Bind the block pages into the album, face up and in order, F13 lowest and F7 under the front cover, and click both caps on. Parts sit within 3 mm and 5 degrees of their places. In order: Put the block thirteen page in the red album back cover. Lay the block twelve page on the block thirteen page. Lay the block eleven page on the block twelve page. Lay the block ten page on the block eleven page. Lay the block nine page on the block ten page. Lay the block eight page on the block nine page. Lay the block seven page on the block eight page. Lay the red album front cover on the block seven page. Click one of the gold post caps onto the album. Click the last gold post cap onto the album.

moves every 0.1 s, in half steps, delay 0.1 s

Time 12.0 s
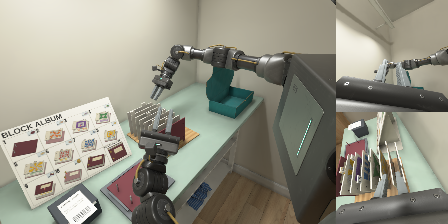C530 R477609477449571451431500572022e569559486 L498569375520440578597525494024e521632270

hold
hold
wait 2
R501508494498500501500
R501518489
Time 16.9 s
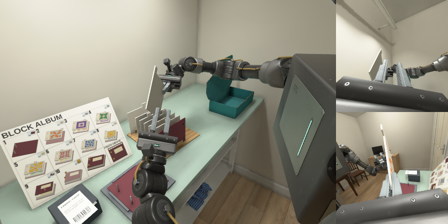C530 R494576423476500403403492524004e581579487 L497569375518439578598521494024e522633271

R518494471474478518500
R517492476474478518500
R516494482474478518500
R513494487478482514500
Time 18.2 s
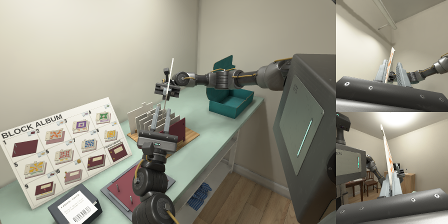C530 R499574417500472404403479506004e573587481 L497568376518439577598521494024e521633273

L511468543
L512470541
L508478529
L505488516
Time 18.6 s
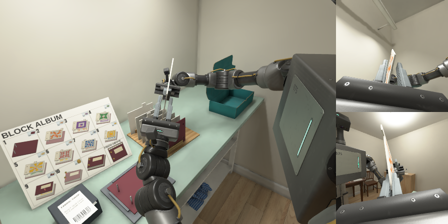C530 R499574417500472404402479506004e573587481 L499562384518439577597522494024e519631281

L502494506
L501498502
L500500500
L500500500502500499476
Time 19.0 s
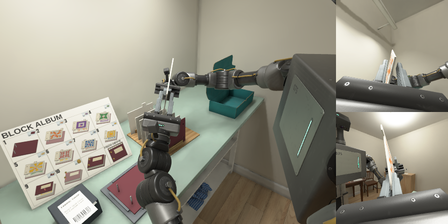C530 R499574417500472404402479506004e573587481 L500560387518439577597522495024e518631283

hold
L500500500500500500500
hold
hold
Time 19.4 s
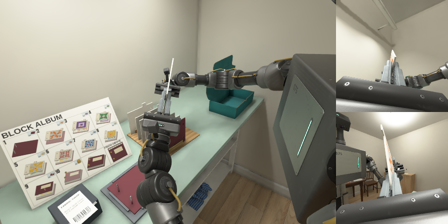C530 R499574417500472404403479506004e573588481 L500560387518439577598521495004e519631284

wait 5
R500498500500500500518
hold
hold
R502500499
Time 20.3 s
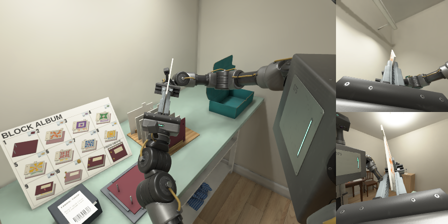C530 R499574417500472404402479506022e573588481 L500560387518439577598521495003e519631284

R502504509
R500508526
R500512546
R501518560502502499500
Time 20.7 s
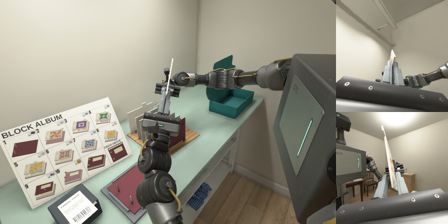C530 R499575419500472404402479506022e574587481 L500560387518439577598521495003e519631284

R503522559506506495500 L500506500498496504500
R506524546513512490500 L500512500493492508500
R507522532520516487500 L500520500490486513500
R508524527525520483500 L500528500486482518500
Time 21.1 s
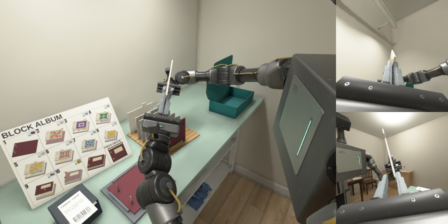C530 R499580432493478403402483511022e579580486 L499562387517442580597525498003e518631281

R509524524526522482500 L499536498483478521500
R509524524528522481500 L497538500480476520500
R507522525528522481500 L497540500482474522500
R506522523528524481500 L497540500482474522500
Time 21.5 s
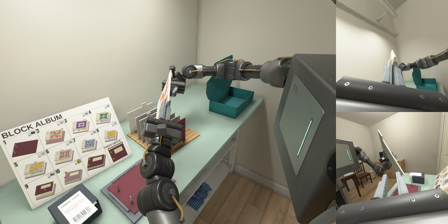C530 R501584436478496402403492522022e587577490 L499568387512452587593537508003e518630276

R506522523528524481500 L494540499482476522500
R506520523528524481500 L496540498482476522500
R507520522526522482500 L496542498482476522500
R506520521526522482500 L496542498482474522500
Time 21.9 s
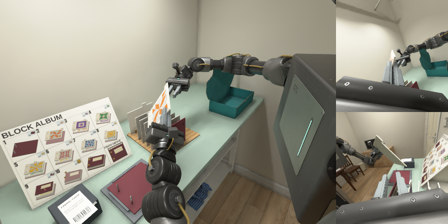C530 R502589442461522410408500539022e598569494 L498578387501467594581555519003e519631269

R506518521528524481500 L494542499482474522500
R507518522528524481500 L493544498480476520500
R507518522528522481500 L495544497480476520500
R507518522528522481500 L493546495482476522500
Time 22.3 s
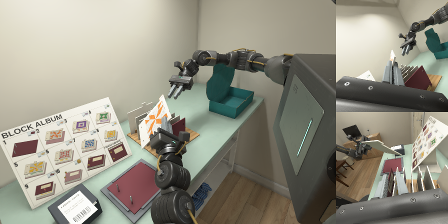C530 R503593447452544424416503554022e603564496 L497587386488480597568570523003e523633267

R506520521528522481500 L495546497482476522500
R505524519526522482500 L495548497482474522500
R502536516523520484500 L495548497482474522500
R498550507519516485500 L493550495482474522500
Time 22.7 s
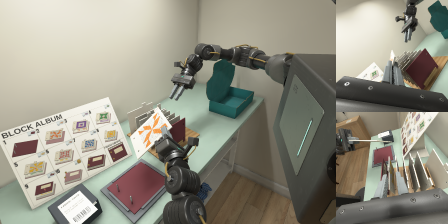C530 R504597450449561440425502566022e603561496 L496596386475488596553581524003e529637266

R494552499513510490500 L493550495482476522500
R493540495 L493552495482476522500
R496524495502502499500 L495554494482474522500
R499510498 L497556492482474522500
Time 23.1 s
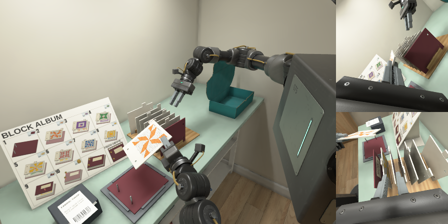C530 R504607451449570450431500572022e600563496 L494606385459496591535591520003e540642268

L495562491482474522500
L494570489482474522500
L495576491484478518500
L497578492487482515500
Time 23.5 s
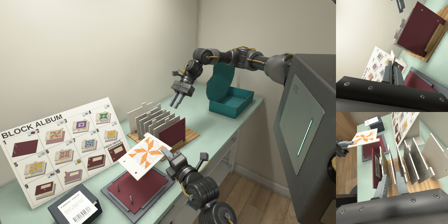C530 R503608451449570451431500572022e600564496 L494620383444500583517598512003e557648273

L496568495490488510500
L499546498497494505500
L499522498
hold
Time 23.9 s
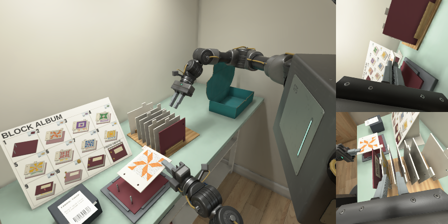C530 R503608451449570451431500572022e600564496 L493633382436500577508599506003e566649274

hold
hold
R499506498 L495500494
R496514495 L489500486
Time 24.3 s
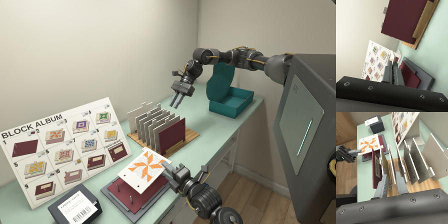C530 R503609451449570451431500572022e600564496 L493634381436500577508599507003e566649273

R492528493 L480500475499500498500
R491540492 L474500467
R490548490 L475500471
R490550490 L483502478
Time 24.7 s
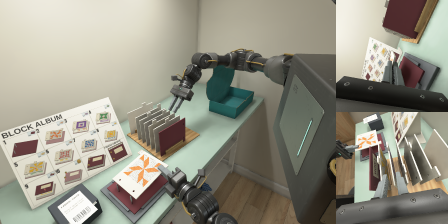C530 R502616449449570451431500572022e598567495 L488634376436501577509599506003e562648268

R490550490 L491506489498498501500
R491544492 L498510497
R493534495 L500512500500500500500
R495520497501500502500 L500514500
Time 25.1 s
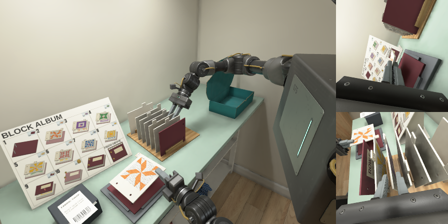C530 R500625448449570451431500572022e596572494 L487636375436501577509599506003e562648267

R498510497 L499514498503500498500
L502512499506500495500
L502506499506500495500
L500504500506500495500
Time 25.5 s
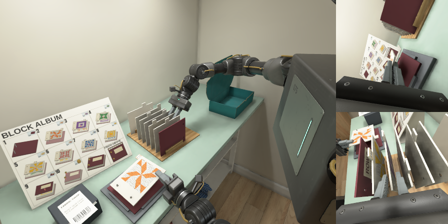C530 R499627447449570451431500572022e596572494 L487638374436501577511599508003e562648267

hold
hold
hold
R502500499500500500478 L499500498500500500511
hold
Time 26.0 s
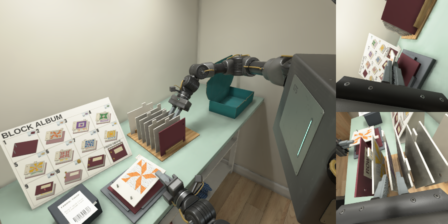C530 R499627447449570451431500572022e596572494 L487639374436500577513599511003e563648267

R500500500
hold
hold
hold
R500494500 L503500498
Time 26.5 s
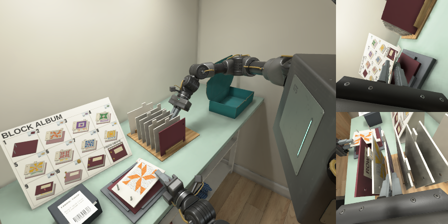C530 R499627447449570451431500572004e596572494 L487639374436500577513599511014e563648267

R500486500 L507500492
R502470499 L515500483
R503450500 L522500473
R504428502 L528498468
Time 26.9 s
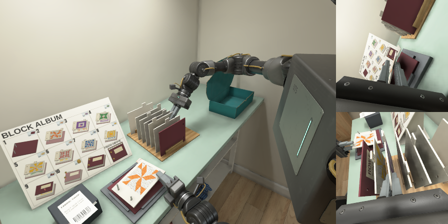C530 R499622447449570451431500572004e596571494 L489639372436500577513599511014e564648265

R507410505 L528498465
R508398507 L525490473500504497500
R510390510 L516478488505508493500
R510390503497498500500 L506460501511512489500
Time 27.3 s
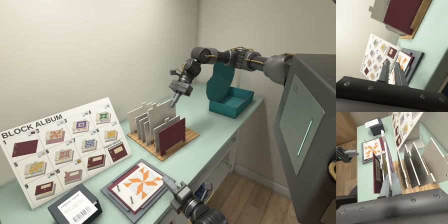C530 R501603449448570451431499572004e597564495 L494637366437501578514598511014e568647258

R509392488494494502500 L502444509515518483500
R507410467488488507500 L501436512518524481500
R502436445480484513500 L501434512520526480500
R500462432475480517500 L501434512520526480500
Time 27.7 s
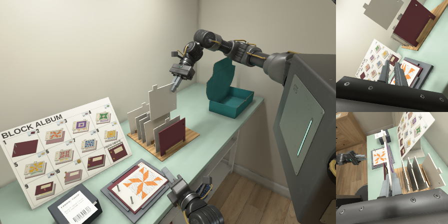C530 R503583445449565444427501568004e596556495 L495626368448498585528594519014e560645254

R496480430474478518500 L501438512518526478500
R495492435472476519500 L501442512518526478510
R496494440472476519500 L503442510518526478500
R496494447472478519500 L503444510518526478500
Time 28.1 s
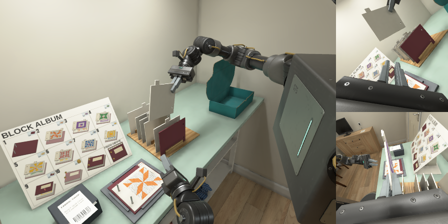C530 R502579431452547426417503555004e596562495 L495613370464493593546585524017e545640250

R497492454472478519500 L505444509520526480500
R496494460472478519500 L503446508520526480500
R496494465472478519500 L503448508520526480500
R493492472472478519500 L502450506520526480500
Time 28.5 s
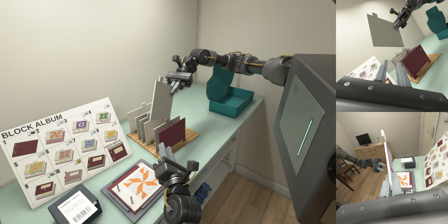C530 R501577420462522410408500539004e593572493 L496600372482483597565572525024e532634250

R494492477474478518500 L502450506520526480500
R496492482474478518500 L501452504518526478500
R497494487474478518500 L504452505518526478500
R495494491474478518500 L504452505520526480500
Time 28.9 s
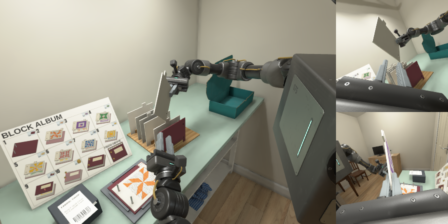C530 R500576417474502404404494526004e588578490 L496591373494473596578559521024e527632252

R493494495474476518500 L504454505520524480500
R494494499474478518500 L502454503520524480500
R495494504474478518500 L501456502520526480500
R497494505478482514500 L501456502520526480500
